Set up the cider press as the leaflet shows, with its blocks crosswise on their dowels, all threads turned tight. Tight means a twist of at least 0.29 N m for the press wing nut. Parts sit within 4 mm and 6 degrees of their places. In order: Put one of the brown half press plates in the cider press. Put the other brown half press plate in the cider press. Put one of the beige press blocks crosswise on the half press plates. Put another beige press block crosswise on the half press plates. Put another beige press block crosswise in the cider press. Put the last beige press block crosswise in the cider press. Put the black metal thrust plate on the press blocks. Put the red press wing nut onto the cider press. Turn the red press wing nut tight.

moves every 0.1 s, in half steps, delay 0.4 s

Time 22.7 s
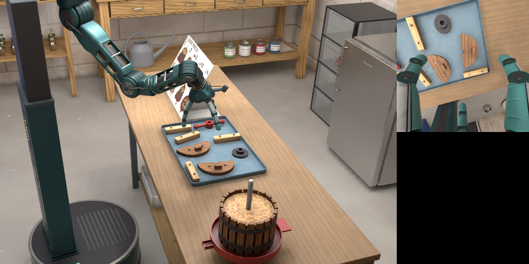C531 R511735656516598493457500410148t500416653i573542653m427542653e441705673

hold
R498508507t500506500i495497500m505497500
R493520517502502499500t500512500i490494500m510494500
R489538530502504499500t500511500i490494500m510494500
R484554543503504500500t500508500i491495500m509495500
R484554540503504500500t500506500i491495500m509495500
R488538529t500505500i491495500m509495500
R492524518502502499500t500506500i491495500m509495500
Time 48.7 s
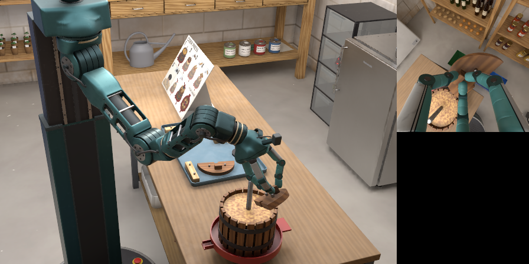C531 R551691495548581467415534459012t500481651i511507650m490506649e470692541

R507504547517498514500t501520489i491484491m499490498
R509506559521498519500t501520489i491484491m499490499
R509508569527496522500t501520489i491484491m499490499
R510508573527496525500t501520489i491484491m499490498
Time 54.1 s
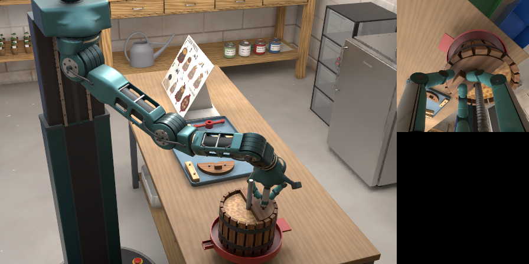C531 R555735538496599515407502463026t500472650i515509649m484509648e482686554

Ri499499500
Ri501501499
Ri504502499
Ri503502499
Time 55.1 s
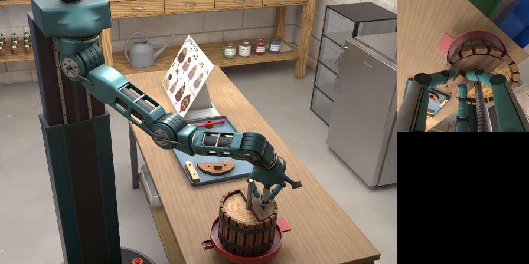C531 R555734538496599515407502463028t500474652i517510651m481511651e482686554

R490408535497500497500
R480454568495498491500t500498501m496502502
R471498592493498485500
R469526593491498474500
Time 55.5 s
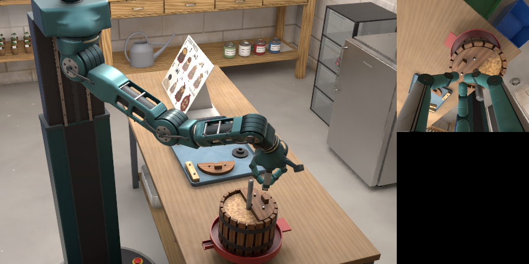C531 R554718539497599515407502463017t500480651i512507649m486508650e484682553

R471544589488498462500
R467556590491496453500
R465562600493496446500
R461564605495494451500
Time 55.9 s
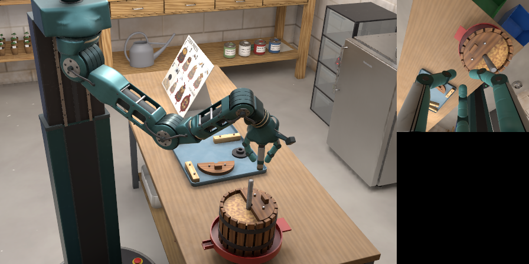C531 R550709554506599510408510462031t500476653i521512652m480512653e483690560

R464564608500492466500
R467564608504490483500
R470564606505490496500
R471564604504488510500
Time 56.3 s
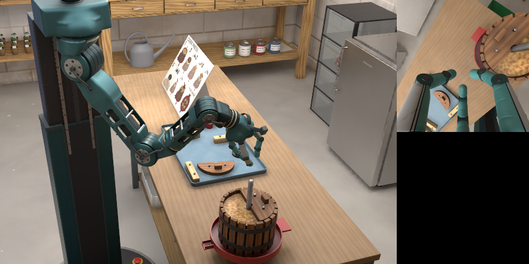C531 R545721573540591503418538458031t500476653i521512652m480512653e463716575

R473562606501488526500
R472562609496488541500
R475560609492486552500
R475560609488486553500
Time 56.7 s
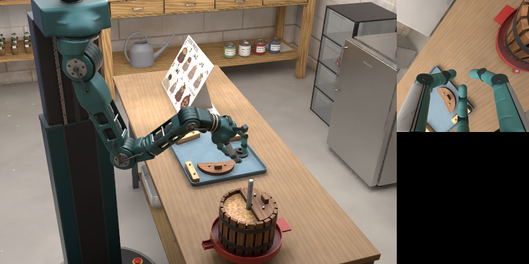C531 R538734596549587508425547453031t500476653i521512652m480512653e443728587

R474558607485488547500
R472554599488490532500
R476548582495492515500
R480542560498494504500
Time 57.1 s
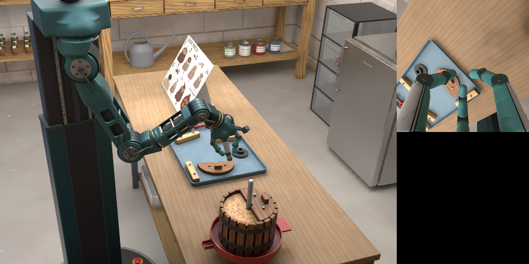C531 R532748619519598507419520444031t500476653i521512652m480512653e447727594

R487534537499496498500
R493528519
R498520510502498499500
R500512506
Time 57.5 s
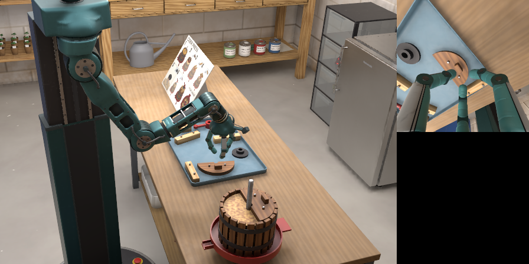C531 R526759639499600500421499438031t500476653i521512652m480512653e454722604

hold
R498502501
hold
hold
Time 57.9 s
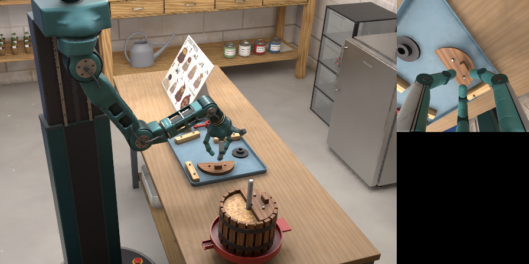C531 R525765643500600500422499437031t500476653i521512652m480512653e452723606

hold
R502518499
R502536496500502500500
R502542496
R502536499
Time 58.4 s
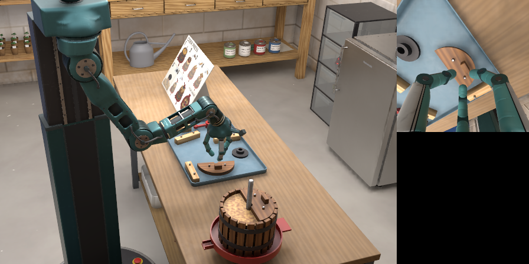C531 R524765643500600500423500437031t500476653i521512652m480512653e452723606

R500530500
R499522498
R499514498
R500506500
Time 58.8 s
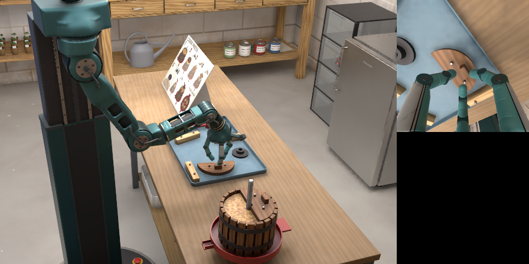C531 R525771643499600500422499437031t500476653i521512652m480512653e451723606

hold
hold
R500500500t500504500i498499500m503498500
Rt500509500i493496500m508496500
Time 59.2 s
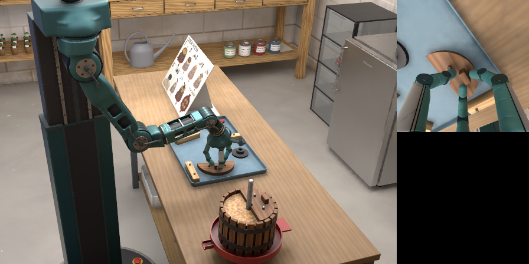C531 R525776643500600500422500437031t500476653i521512652m480512653e451724606

Rt500505499i497498499m503498499
Rt500506497i492495496m508495496
Rt500512494i484491491m515491491
Rt500517491i477487486m521488487
Rm519489488
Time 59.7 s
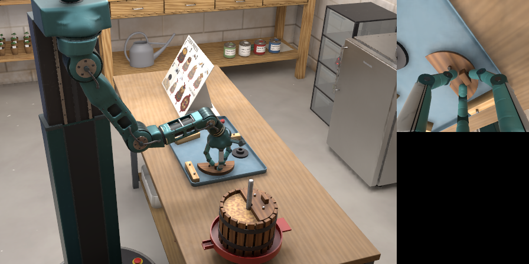C531 R525776643500600500422500437024t500480653i519511653m482510653e451724606

Rt500511494m516491490
Ri476486486
Rt500508496
hold
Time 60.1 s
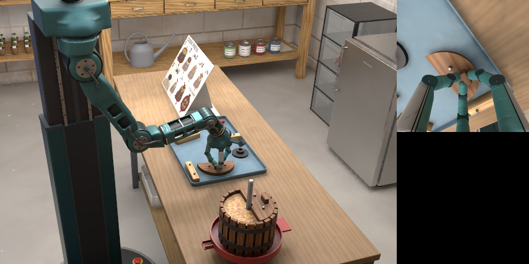C531 R525777643500600500422500437011t500489649i517510652m491505649e451724606

hold
R500498500
R500482500
R500464500
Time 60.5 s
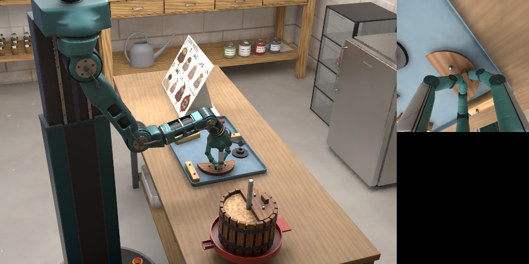C531 R525776643500600500422500437009t500491648i518510652m492504649e451724606

R503440495500492497500
R507424486500478497500
R516428470502450496500
R524444455502424490500
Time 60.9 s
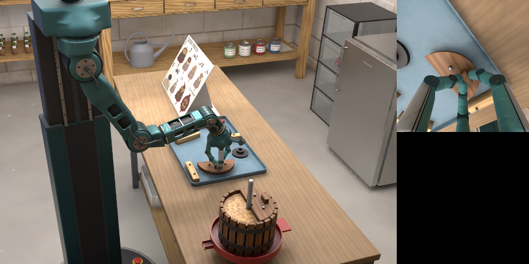C531 R525774643500600500422500437008t500492648i518510652m493504649e451724606

R528452447501412483500
R525454446499412477500
R522456449497416469500
R519458449494420460500
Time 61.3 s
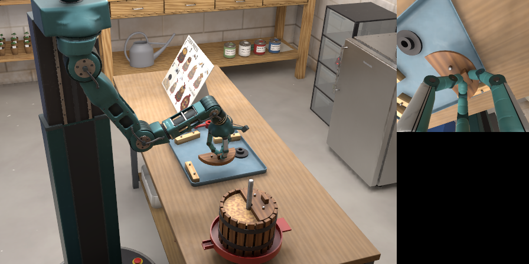C531 R527760638503600501441502420008t500492648i518510652m493504649e454722604

R516462452491428450500
R512468455486436441500
R511470458481442435500
R510470460474448430500
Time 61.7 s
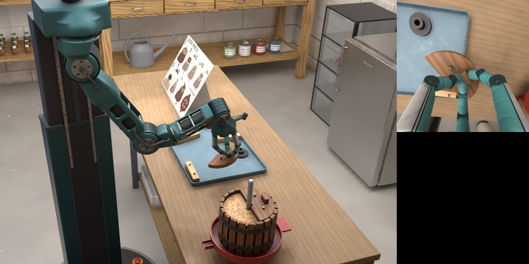C531 R533751627521597506501506400008t500492648i518510652m493504649e460720598

R510472460467456428500
R507472459459460432500
R510468457448462440500
R510464454435464450500
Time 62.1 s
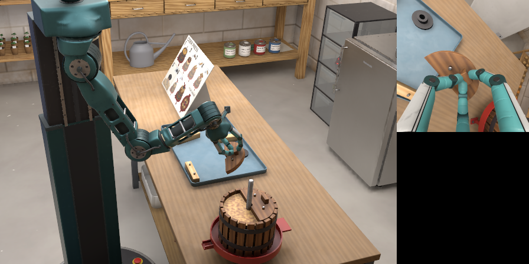C531 R536743618558581514544483412008t500492648i518510652m493504649e454724592

R512462450426468464500
R511460448418470476500
R511456448415472484500
R511456448414474490500
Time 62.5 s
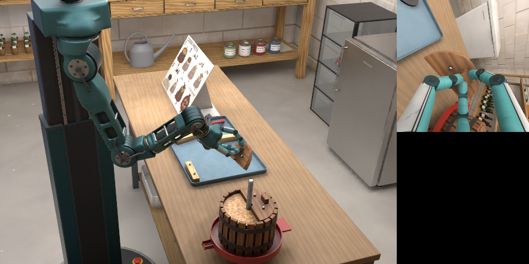C531 R539736609585551514548435441008t500492648i518510653m493504649e442729590

R509456447413474494500
R508456445412474497500
R507456444412474499500
R505456445413474507500
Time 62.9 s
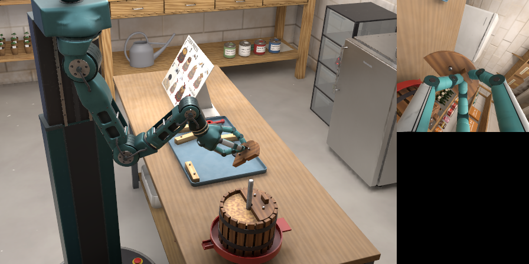C531 R541727597591542507542409499008t500492648i518510653m493504649e444728591

R505458451422472526500
R505462454430470545500
R505466451433466548500
R505468448433458542500
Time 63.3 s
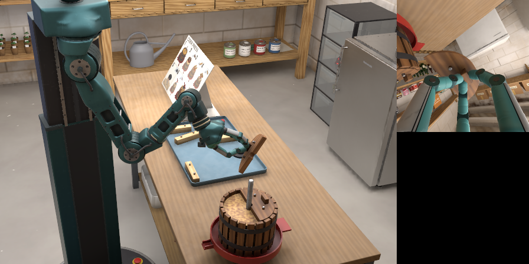C531 R543718585591542498534429561008t500492648i518510653m493504649e448726593

R501468446436452539500
R497468444439446540500
R496466443445442540500
R494466441448438540500
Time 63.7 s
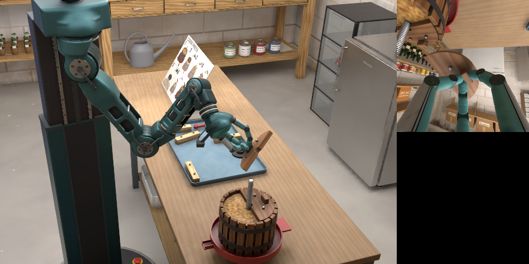C531 R543711574576565492528480594008t500492648i518510653m493504649e459720593

R494468441449434536500
R491470441453432528500
R489472448459440517500
R489478460465450509500
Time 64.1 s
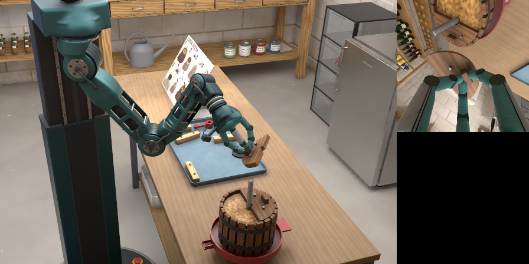C531 R542705562558581488486524596008t500492648i518510653m493504648e466716589

R492486472474464504500
R496490483484478500500
R498494491493490498500
hold
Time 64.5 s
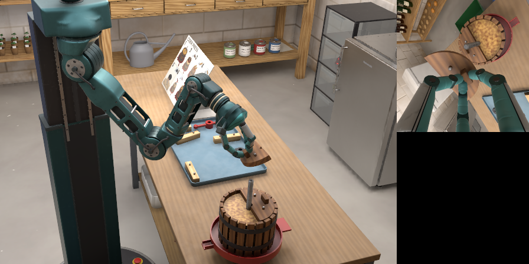C531 R540699551548586484441545567008t500492648i518510653m493504648e469713580

hold
R498500501500500500500
R500500500
R499500496502500506500
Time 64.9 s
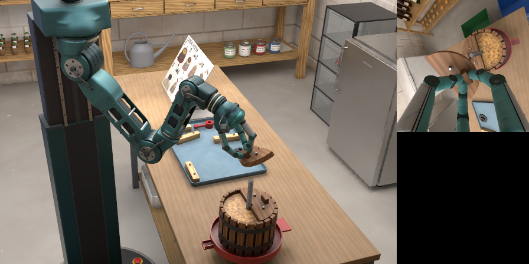C531 R539697547550585483432551553008t500492648i518510653m493504649e467714576

R496502490503502513500
R491504481506504519500
R491506474508506525500
R489506469511508531500
R487508466512508535500
R480514456511510531500
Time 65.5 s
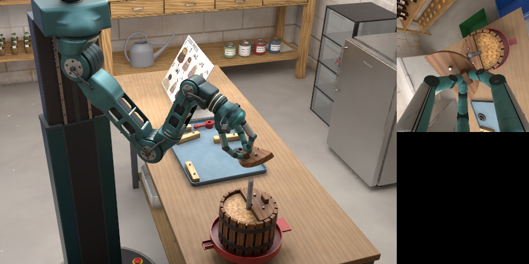C531 R539698546546587484430547554008t500492648i518510653m493504648e468713575

R477520449508512525500
R483520459511510528500
R494522478513506531500
R501544492512502529500
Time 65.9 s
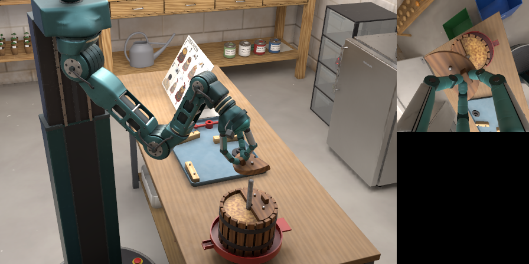C531 R536700540525596489425527561008t500492648i518510653m493504648e475705569

R499568496508500522500
R499580498505500512500
R499580498
R499566498
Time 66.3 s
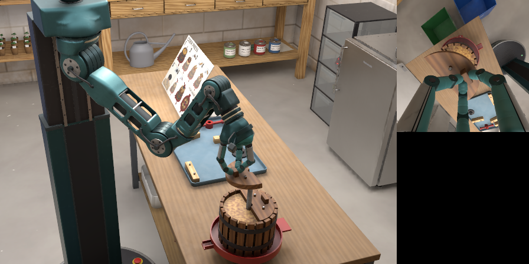C531 R532704532504600496426506567008t500492648i518510653m493504649e478698563

R500546500
R500528500
R501518502
R500508500
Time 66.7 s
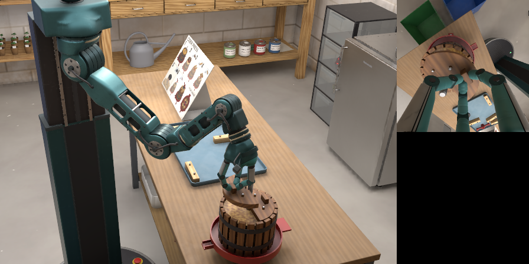C531 R532720532493600501426494567008t500492648i518510653m493504649e475702564

R498504501
hold
hold
hold
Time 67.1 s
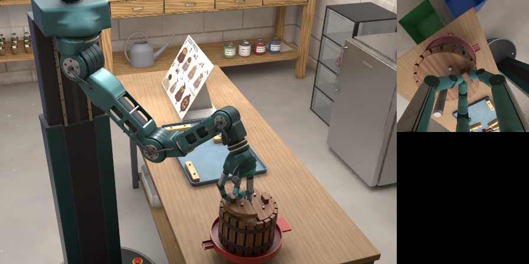C531 R532728532493600500426495567008t500492648i518510653m493504649e472706565

R503500500
R504502502500502500500
R505502503503502500500
R507504505503502500500
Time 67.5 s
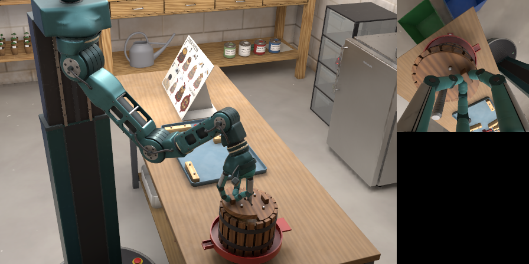C531 R532729532493600500426495567008t500492648i518510653m493504649e472706565

R505506503
R503508500
R500510500
R500512500
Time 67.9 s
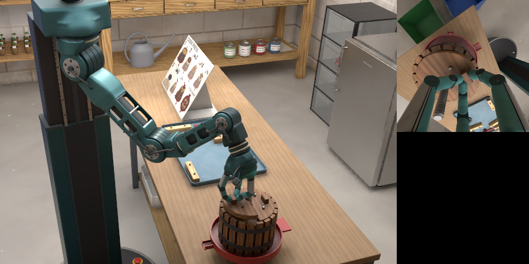C531 R533729532493600502427494568008t500492648i518510653m493504649e472706565

R500512500
R500510500
R498510501
R498510501
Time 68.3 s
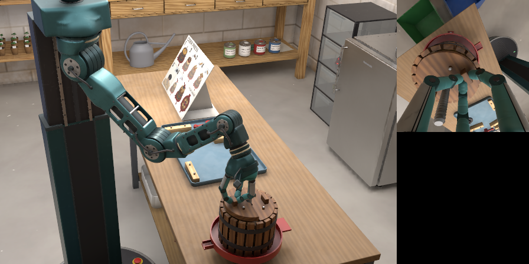C531 R534731533493600502427494568008t500492648i518510653m493504649e472706566

R500510500
R500510500
R500508500
R500500500
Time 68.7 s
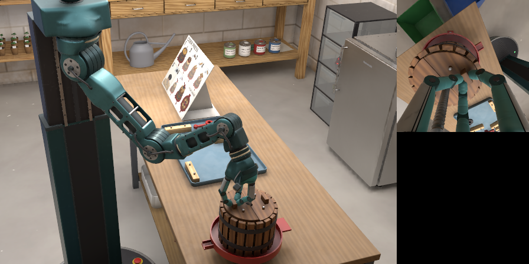C531 R534734533493600502427494568008t500492648i518510653m493504649e472707566

hold
hold
hold
hold
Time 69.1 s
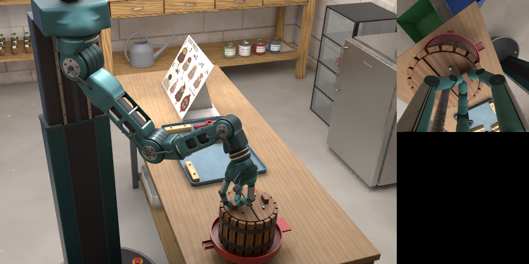C531 R534735533494600501427494568008t500492648i518510653m493504648e471708566

hold
Rt500503497i479488488m509495494
Rt500496500i505503500m495503500
R499500498t500495500i505503499
Rt500495501m495503500
Rt500498501i505503500m494503500
Rt500501500i502501500m495503501
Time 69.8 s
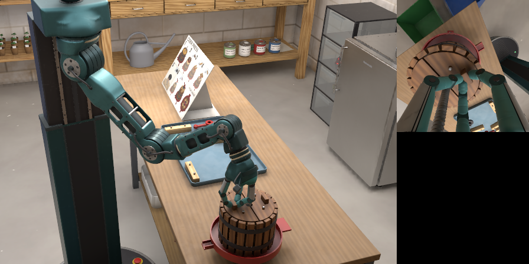C531 R534735533493600502427494568009t500491648i518511653m493504648e471707566

Rt500500502i500500501m498501503
Rm501499502
Rm501499502
hold
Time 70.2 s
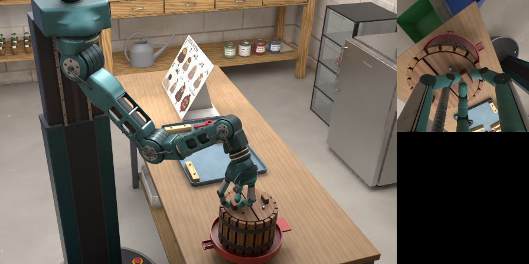C531 R534735533493600502427494568021t500487649i524514652m487508648e471708566

Rt500500501
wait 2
R500484500t500491501i496498500m495503501
R500462500t500486501i501501500m490506501
R500438500t500483501i506504500m486508501
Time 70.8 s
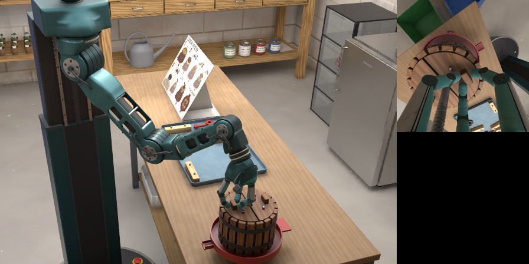C531 R534735533493600502427494568022t500486651i523514653m486508651e471708566

R498420501
R498404504t500494500
R496402511499498496500m498501500
R486430539494492487500
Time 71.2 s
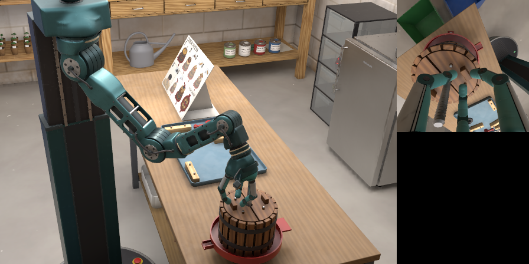C531 R534729533493600502427494568033t500475652i523513653m479512652e472706566

R474468568490488477500
R467504581488484471500
R466526583489482469500
R466542583489482469500
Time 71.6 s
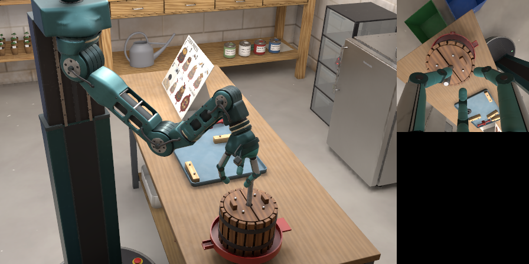C531 R533710534497600500426497567050t500467653i529517653m471517653e478699564

R467552581491482471500
R466556583492480470500
R464556587494478471500
R463556588496476477500
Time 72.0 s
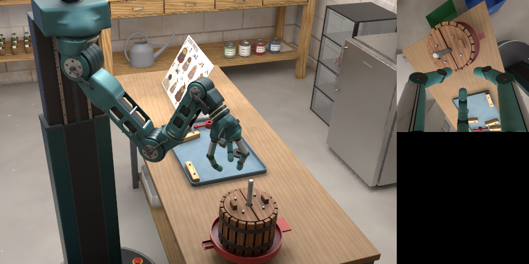C531 R527711551519598492421519557050t500467653i529517653m471517653e470711573

R465558588498474483500
R467558587499472493500
R467558587500472500500
R468558588500472506500
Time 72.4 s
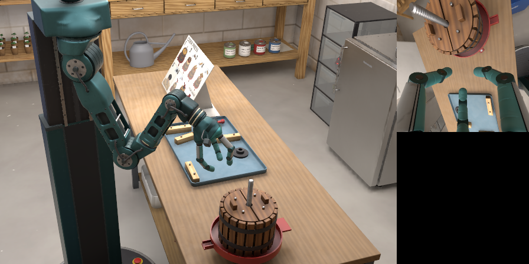C531 R520723569540591491419540543050t500467653i529517653m471517653e445727586

R468558588501472513500
R468556586500472518500
R471552583498470523500
R473552582495470525500
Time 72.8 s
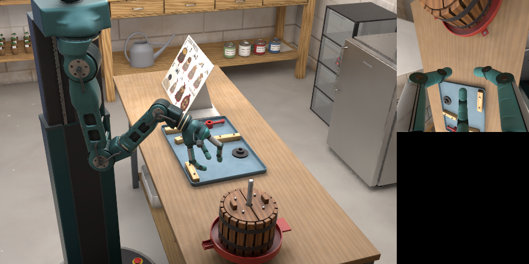C531 R513735588545589498414544526050t500467653i529517653m471517653e423733590

R474552583495470525500
R471554586496470520500
R468552586498470513500
R470550579500472506500
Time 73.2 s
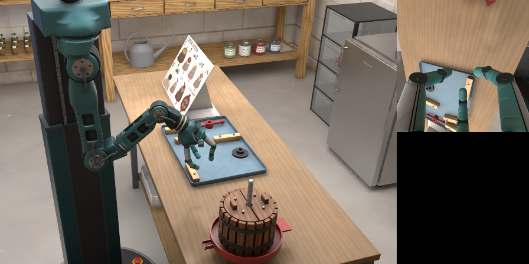C531 R507747607532595505405532506050t500467653i529517653m471517653e417733591

R475546566501476502500
R481540545503482500500
R488536526502490499500
R495526515502494499500
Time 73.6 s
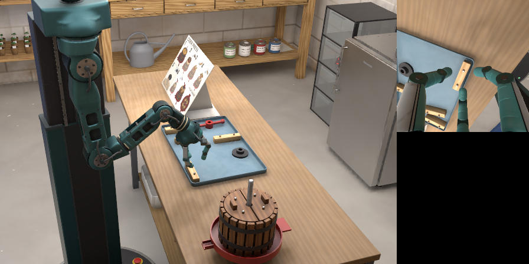C531 R500758625519598507403520484050t500467653i529517653m471517653e419733592

R498514507
R500506503
R498504501
hold
